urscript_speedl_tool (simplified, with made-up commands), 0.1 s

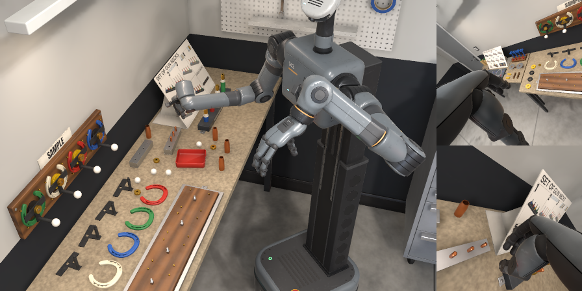R -210 1307 1870, 13 99 7, -42 0 91, 18, tips 17 30 124, 25 64 125, 6 64 125, -13 40 67. L 131 887 1044, 0 100 0, 90 0 44, 96, tips 17 13 122, 29 -106 123, 6 -107 125, -18 -107 121. Base. Camera 2318, -2 63 78, 100 3 0

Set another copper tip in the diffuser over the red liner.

right: speedl(in_tool([0.184, -0.042, 0.024, -0.15, -0.14, -0.67]), a=5)
right: rq_move(207)
right: set_thumb([0.000, 0.000, 0.000])
right: set_index([0.000, 0.000, 0.000])
right: set_middle([0.000, 0.000, 0.000])
right: set_ring([0.000, 0.000, 0.000])
left: speedl(in_tool([0.000, 0.000, 0.000, 0.00, 0.00, 0.00]), a=5)
left: rq_move(0)
left: set_thumb([0.000, 0.000, 0.000])
left: set_index([0.000, 0.000, 0.000])
left: set_middle([0.000, 0.000, 0.000])
left: set_ring([0.000, 0.000, 0.000])
set_base([0.000, 0.000, 0.00])
